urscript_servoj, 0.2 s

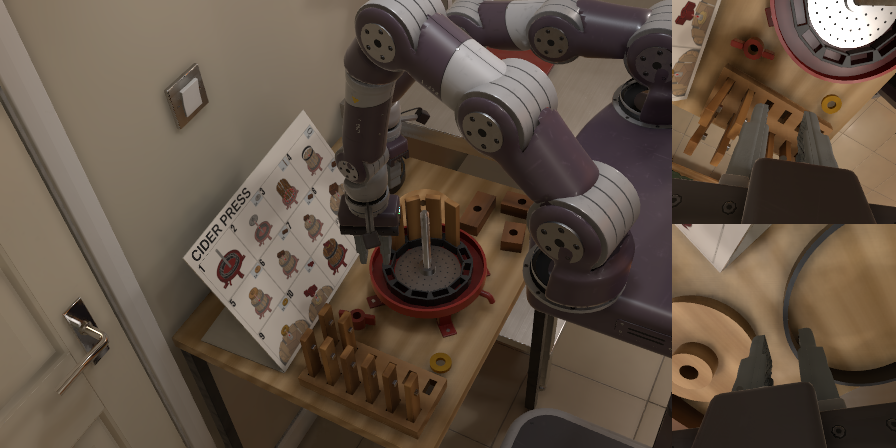R joints 1 91 -1 53 1 36 -67, 568 -198 59, 0 1 -100, 91 -42 0, 25. L joints -10 44 9 114 3 12 -61, 409 127 221, 0 -1 -100, -93 -38 0, 28. Torso joints 917. Base. Camera -87 859 1219, 43 -55 -72, -85 -51 -12
servoj([0.0213, 1.5925, -0.0118, 0.9252, 0.0150, 0.6321, -1.1716]) # right
rq_move(186) # right
servoj([-0.1677, 0.7703, 0.1601, 1.9921, 0.0478, 0.2167, -1.0621]) # left
rq_move(180) # left
set_torso([0.917])
set_base([0.000, 0.000, 0.0000])

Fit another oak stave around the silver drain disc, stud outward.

servoj([-0.0321, 0.8642, 0.1801, 1.9172, 0.0076, 0.1791, -1.3679]) # left
set_base([0.000, 0.000, 0.0001])
